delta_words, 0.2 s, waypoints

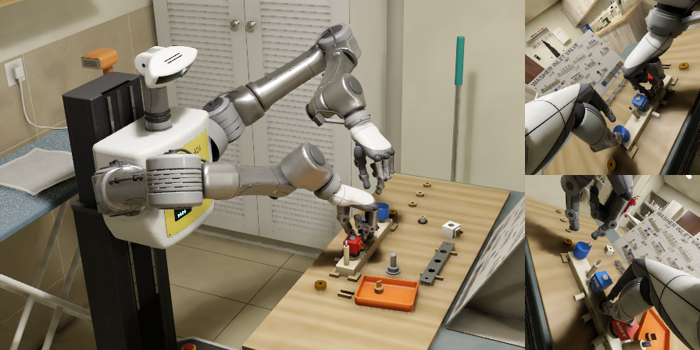R 171 885 1561, 7 100 0, 99 -7 11, 0, tips 17 39 134, 18 58 135, 7 47 74, -11 44 65. L 216 823 1688, 2 100 -3, -59 4 81, 12, tips 15 -30 134, 16 -70 136, 7 -47 81, -11 -44 72. Base. Camera 954, -2 42 91, 100 6 0

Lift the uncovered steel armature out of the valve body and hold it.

R up 1t501510496i502490497m500500497r500501497 L right 0 open 1t500501500i500500500m500500500r500500499 B500500500
